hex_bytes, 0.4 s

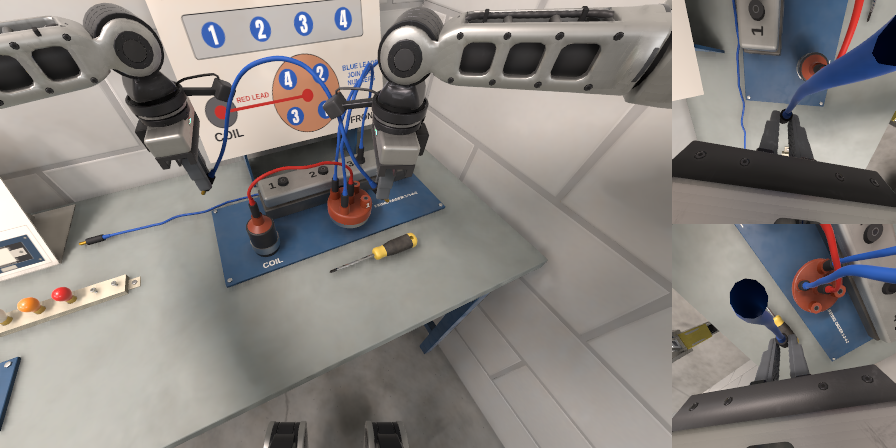R 79 310 337, -1 100 3, 0 -3 100, 13. L -231 309 358, 3 100 5, 26 4 -96, 13. Base. Head 0 50. Camera 1295, 0 77 64, 100 0 0

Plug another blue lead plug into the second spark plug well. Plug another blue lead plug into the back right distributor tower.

835A7C6FD7FFB8D8A2FF3C905F876980AB7271EFF8800800800800800
